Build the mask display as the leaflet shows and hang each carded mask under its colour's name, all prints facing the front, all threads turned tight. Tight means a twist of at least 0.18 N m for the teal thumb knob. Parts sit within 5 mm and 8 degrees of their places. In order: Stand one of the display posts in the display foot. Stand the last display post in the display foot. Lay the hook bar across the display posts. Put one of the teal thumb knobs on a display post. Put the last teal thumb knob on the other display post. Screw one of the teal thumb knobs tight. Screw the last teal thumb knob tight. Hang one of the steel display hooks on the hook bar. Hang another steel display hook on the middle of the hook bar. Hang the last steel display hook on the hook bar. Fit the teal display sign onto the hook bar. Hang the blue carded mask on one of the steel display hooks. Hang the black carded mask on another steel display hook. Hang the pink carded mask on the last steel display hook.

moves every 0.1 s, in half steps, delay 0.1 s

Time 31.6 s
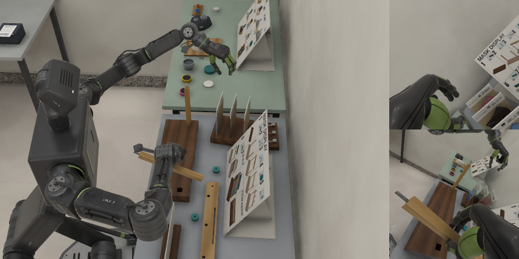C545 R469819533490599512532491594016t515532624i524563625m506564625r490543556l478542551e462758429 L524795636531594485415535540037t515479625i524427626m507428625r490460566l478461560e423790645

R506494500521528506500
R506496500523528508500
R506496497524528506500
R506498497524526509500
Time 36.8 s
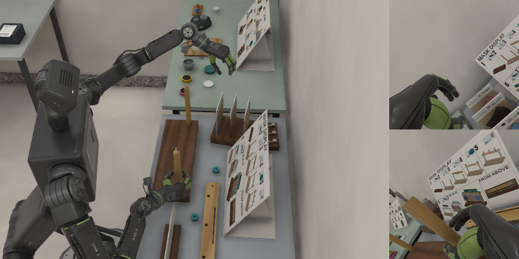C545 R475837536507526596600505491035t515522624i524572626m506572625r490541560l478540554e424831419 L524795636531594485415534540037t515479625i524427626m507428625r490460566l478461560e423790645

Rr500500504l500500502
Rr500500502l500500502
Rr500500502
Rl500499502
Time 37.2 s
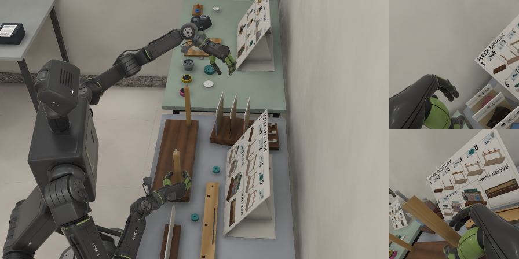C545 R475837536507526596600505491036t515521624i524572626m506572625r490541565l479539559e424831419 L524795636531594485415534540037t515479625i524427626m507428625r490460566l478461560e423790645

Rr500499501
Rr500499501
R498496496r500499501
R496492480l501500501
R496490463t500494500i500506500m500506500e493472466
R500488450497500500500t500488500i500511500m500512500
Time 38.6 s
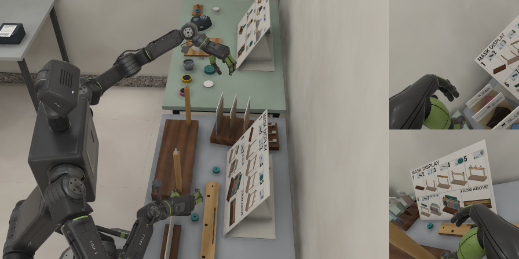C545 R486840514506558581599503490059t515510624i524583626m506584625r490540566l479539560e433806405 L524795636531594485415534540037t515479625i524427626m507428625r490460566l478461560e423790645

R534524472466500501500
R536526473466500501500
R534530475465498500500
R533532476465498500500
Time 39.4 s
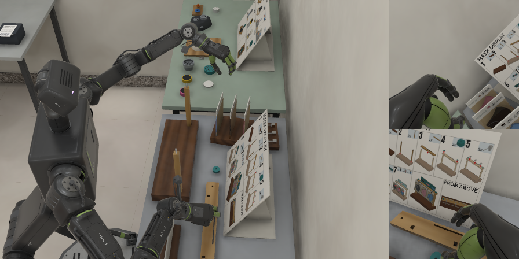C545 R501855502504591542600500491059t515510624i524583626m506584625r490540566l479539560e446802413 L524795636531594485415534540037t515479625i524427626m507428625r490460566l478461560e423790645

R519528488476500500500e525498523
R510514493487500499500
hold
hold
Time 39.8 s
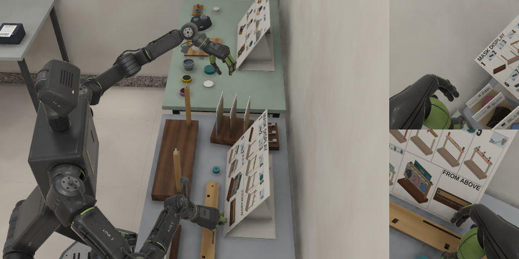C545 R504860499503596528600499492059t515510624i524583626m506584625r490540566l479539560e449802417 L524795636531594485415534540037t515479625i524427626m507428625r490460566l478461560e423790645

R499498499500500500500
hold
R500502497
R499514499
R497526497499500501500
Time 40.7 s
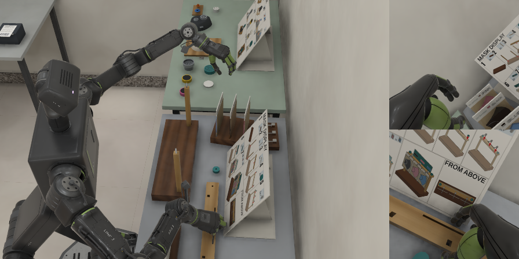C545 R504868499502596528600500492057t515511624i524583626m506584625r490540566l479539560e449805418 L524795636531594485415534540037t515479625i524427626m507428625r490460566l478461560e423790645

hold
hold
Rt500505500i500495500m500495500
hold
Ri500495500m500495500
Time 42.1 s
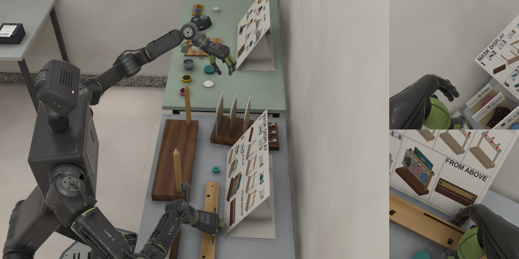C545 R504866499503596528600500492045t515516624i524577625m506577625r490540562l480539556e449804417 L524795636531594485415534540037t515479625i524427626m507428625r490460566l478461560e423790645

R497458497r500500497l500500498
R499472499
Rr500501498l500501498
R499498499
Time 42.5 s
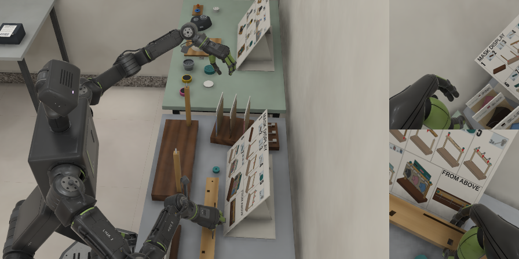C545 R504859499503596528600500492045t515516624i524576625m506577625r491540558l479540553e449802417 L524795636531594485415534540037t515479625i524427626m507428625r490460566l478461560e423790645

hold
Rr499501499l500501499
hold
R499488499
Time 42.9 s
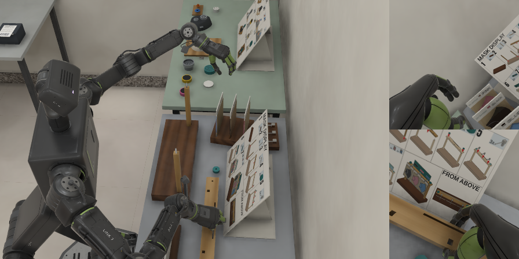C545 R504859499503596528600500492045t515516624i524576625m506577625r490541557l479541552e449802417 L524795636531594485415534540037t515479625i524427626m507428625r490460566l478461560e423790645

R499472499r500501499l500501499e506482497
R499452499
R499432499
R499418499
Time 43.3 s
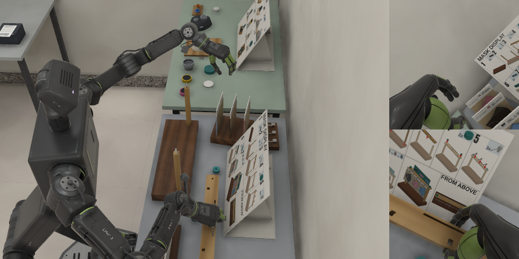C545 R504852499503596528600500492045t515516624i524576625m506577625r490542556l478542551e450797416 L524795636531594485415534540037t515479625i524427626m507428625r490460566l478461560e423790645

R499414499
R499426499e508464497
R499444499
R497464497
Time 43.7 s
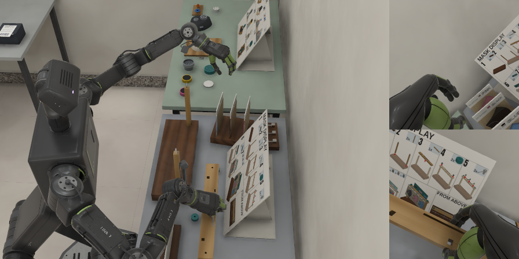C545 R504836499503596528600499492045t515516624i524576625m507577625r490542556l478542551e452790415 L524795636531594485415534540037t515479625i524427626m507428625r490460566l478461560e423790645

hold
hold
hold
hold
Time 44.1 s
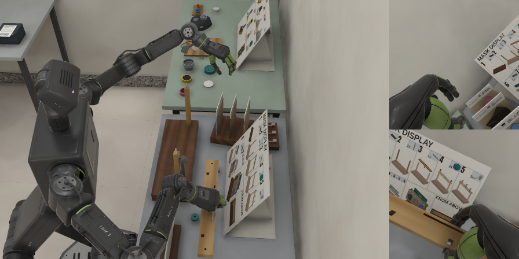C545 R504833499503596527600500492045t515516624i524576625m507577625r490542556l478542551e452790415 L524795636531594485415534540037t515479625i524427626m507428625r490460566l478461560e423790645

B500501500
B500508501
B501520502
B502533504
B502544505
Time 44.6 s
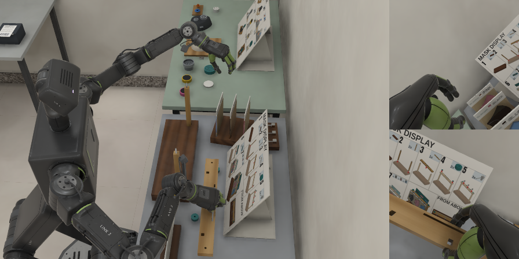C545 R504833503503596528600500492045t515516624i524576625m507577625r490542556l478542551e452790423 L524794640531594486415534540037t515479625i524427626m507428625r490460566l478461560e422790654

B502549505
B502548505
B502543505
B502533504
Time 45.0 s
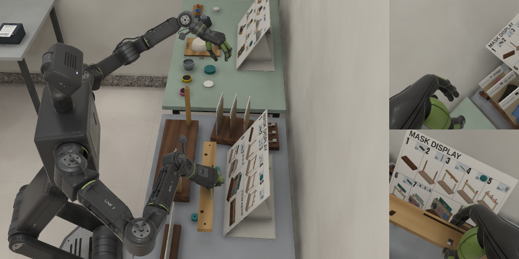C545 R503833529502596527600500494045t515516624i524576625m507577625r490542556l478542551e452790445 L520795666531594485414535538037t515479625i524427626m507428625r490460566l478461560e418790675

B501520502
R500498492
hold
hold
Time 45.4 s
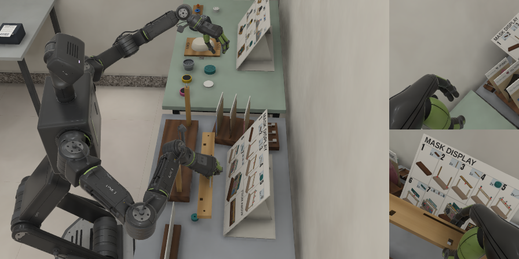C545 R503833536502596527600500494045t515516624i524576625m507577625r490542556l478542551e452790449 L519795674531594486414535538037t515479625i524427626m507428625r490460566l478461560e418790680

hold
hold
hold
hold
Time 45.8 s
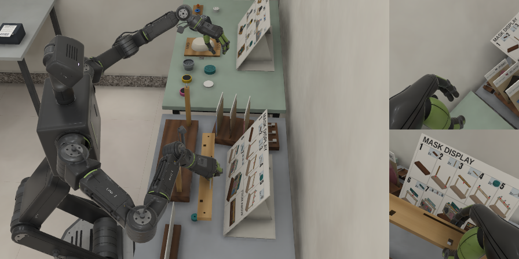C545 R503833536502596528600500494045t515516624i524576625m507577625r490542556l478542551e452790450 L520795673531594486414534538037t515479625i524427626m507428625r490460566l478461560e418790680

hold
hold
R503482500
R509464508
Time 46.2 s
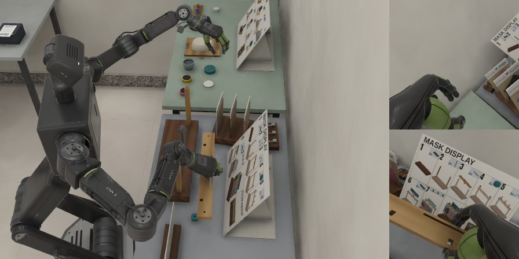C545 R503833536502596528600500494045t515516624i524576625m507577625r490542556l478542551e453789450 L519795673531594486414534538037t515479625i524427626m507428625r490460566l478461560e418790680

R515440519
R514424529500502500500
R504414539
R489414547501502501500e536458547
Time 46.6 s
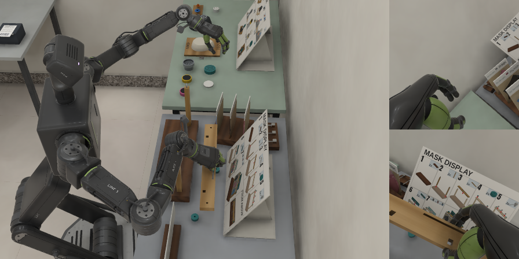C545 R506820541502596528600500493045t515516624i524576625m507577625r490542556l478542551e459784457 L520795673531594486414534538037t515479625i524427626m507428625r490460566l478461560e418790680

R474416555e536454552
R463424561e538456559
R452436567
R446442570500502500500
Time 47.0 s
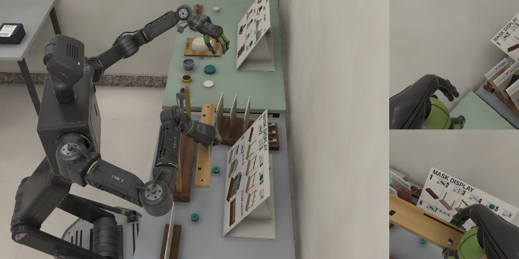C545 R500803554502596528600500492045t515516624i524576625m507577625r490542556l478542551e466774469 L519795673531594486414534538037t515479625i524427626m507428625r490460566l478461560e418790680

R445454571
R445456574
R443460576501500501500e516458586
R446466573e506440576
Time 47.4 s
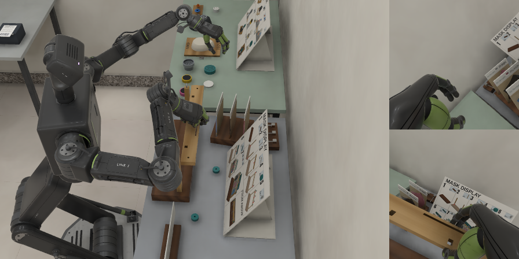C545 R487792572502596528600501491045t515516624i524576625m507577625r490542556l478542551e472766487 L520795673531594486414534538037t515479625i524427626m507428625r490460566l478461560e418790680

R454482558e501454564
R466498542e501482552
R482516522e503506530
R493526505e503514508
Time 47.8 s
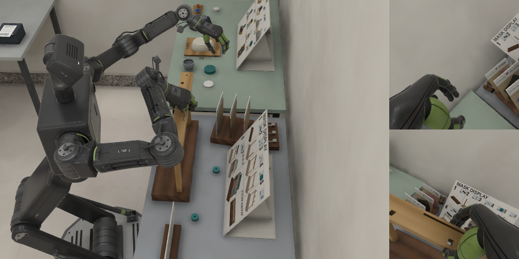C545 R479792583502596528600501491045t515516624i524576625m507577625r490542556l478542551e472761498 L519795673532594486414535538037t515479625i524427626m507428625r490460566l478461560e418790680

R497518497
R498504496
hold
hold
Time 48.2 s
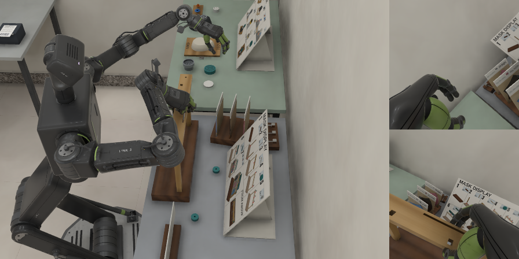C545 R479795583501596528600501491045t515516624i524576625m507577625r490542556l478542551e472762498 L519795673531594486414534538037t515479625i524427626m507428625r490460566l478461560e418790680

R499504499
R499512499500502500500
R499510499
R500504497
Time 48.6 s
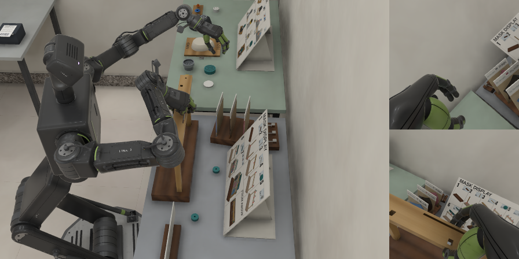C545 R480797583502596528600501491045t515516624i524576625m507577625r490542556l478542551e472763498 L519795673531594486414534538037t515479625i524427626m507428625r490460566l478461560e418790680

R498504496t502514498i500493499m499494499r500501499
R497506497
R497508497
R497508497
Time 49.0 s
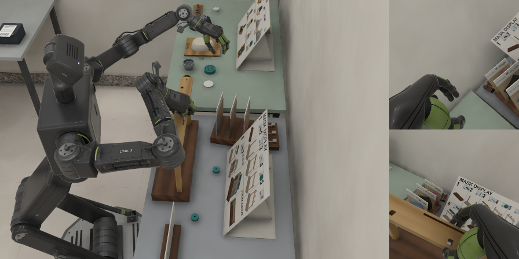C545 R480799583502596528600501491045t515516624i524576625m506577625r490543556l478542551e473765498 L519795673531594486414534538037t515479625i524427626m507428625r490460566l478461560e418790680

hold
hold
hold
R499484499
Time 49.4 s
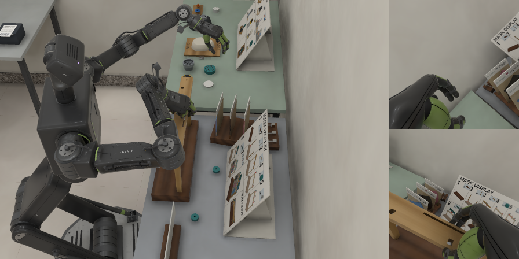C545 R480800583502596528600501491045t515516624i524576625m506577625r490543556l478542551e473765498 L519795673531594486414534538037t515479625i524427626m507428625r490460566l478461560e418790680

R499474499
R497480497
hold
R498496496
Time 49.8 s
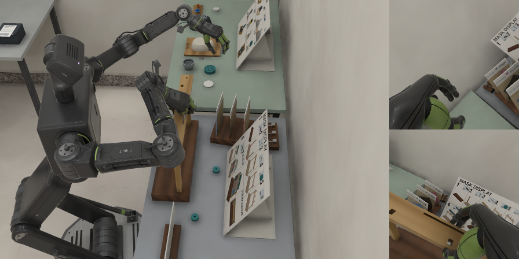C545 R479797583502596528600501491045t515516624i524576625m506577625r490543556l478542551e473764498 L519795673532594486414534538037t515479625i524427626m507428625r490460566l478461560e418790680

hold
hold
hold
R499498499497498497500
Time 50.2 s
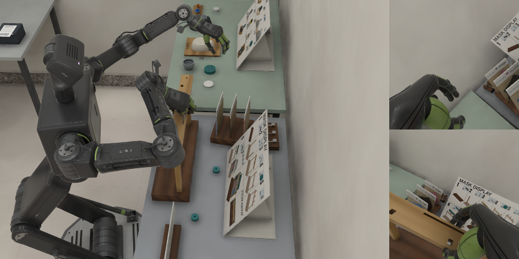C545 R480797583502596528600501491045t515516624i524576625m506577625r490543556l478542551e472764498 L519795673531594486414534538037t515479625i524427626m507428625r490460566l478461560e418790680

hold
R499498499497498497500
hold
R497496497500500500500t500514498
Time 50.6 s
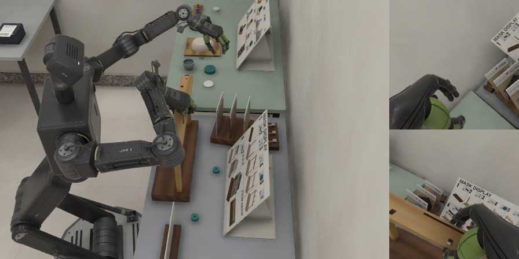C545 R480797583503597526600499492045t515516624i524576625m506577625r490543556l478542551e472763499 L519795673531594486414534538037t515479625i524427626m507428625r490460566l478461560e418790680

hold
hold
R499500499501500501500
R499504499
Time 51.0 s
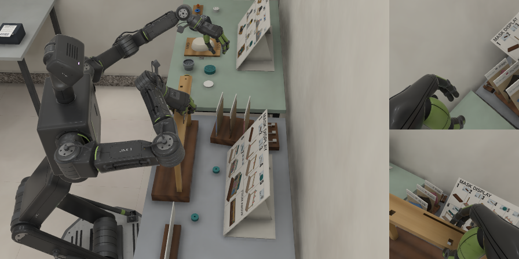C545 R480797583503597526600499492045t514516624i524576625m506577625r490543556l478542551e472763499 L519795673531594486414534538037t515479625i524427626m507428625r490460566l478461560e418790680

R497506497501500501500
R497506497
R497508497
R497510497
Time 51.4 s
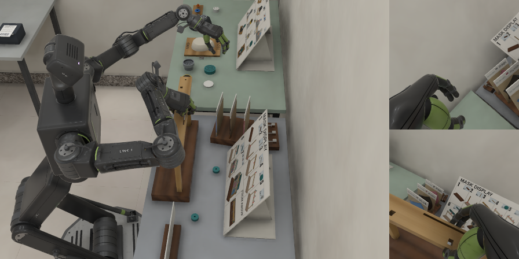C545 R480798583502596527600500492045t514516624i524576625m506577625r490543556l478542551e473764498 L519795673531594486414534538037t515479625i524427626m507428625r490460566l478461560e418790680

hold
hold
hold
hold
R498494496
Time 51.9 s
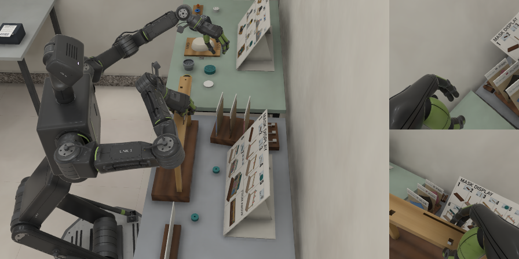C545 R480799583502596527600500492045t515516624i524576625m506576625r490543556l478542551e473765498 L519795673531594486414534538037t515479625i524427626m507428625r490460566l478461560e418790680

R498484496
R499484499
hold
hold
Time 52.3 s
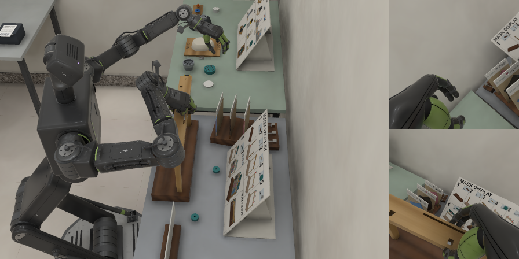C545 R480797583502596527600501492045t514516624i524576625m506577625r490543556l478542551e473764499 L519795673531594486414534538037t515479625i524427626m507428625r490460566l478461560e418790680

hold
R497498497501502499500
R497500497501504499500
hold
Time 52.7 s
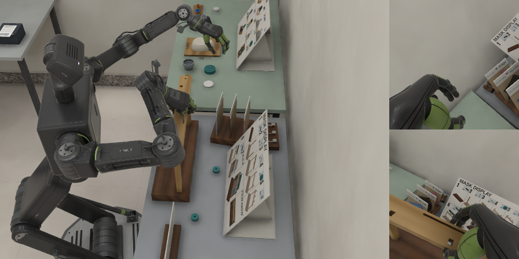C545 R479797583503596527600500490045t514516624i524576625m506577625r490543556l478542551e473764499 L519795673531594486414534538037t515479625i524427626m507428625r490460566l478461560e418790680

hold
Rt502515498
hold
hold
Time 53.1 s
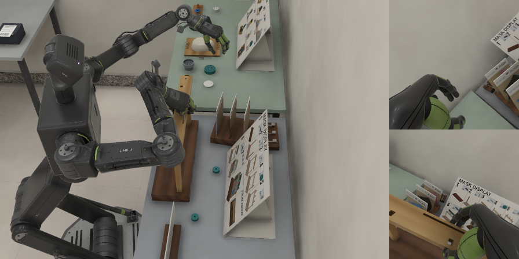C545 R479797583503596527600500490045t515516624i524576625m506577625r490543556l478542551e473764499 L519795673531594486414534538037t515479625i524427626m507428625r490460566l478461560e418790680

R498500496
R498502496
R500504497
R499506499
